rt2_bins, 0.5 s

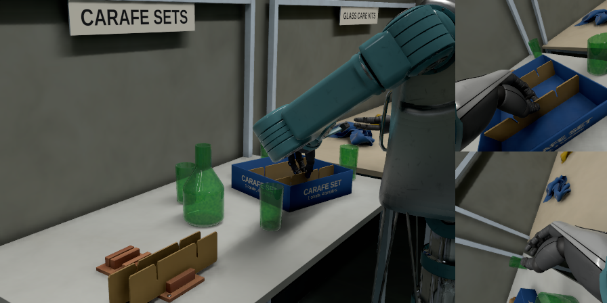R 411 -421 169, 86 51 7, 49 -79 -36, 16, tips 15 31 124, 21 62 126, 4 63 126. L 429 -107 68, -4 -32 -95, -95 31 -6, 0, tips 15 -39 124, 21 -54 125, 4 -53 125. Base. Camera -238 1151 506, 58 -77 -26, -80 -60 1

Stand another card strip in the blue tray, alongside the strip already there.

0 128 128 128 128 128 128 212 128 128 128 128 128 128 128 128 128 129 128 132 128 128 128 255 128 127 128 128 129 127 128 128 128 128 128 128
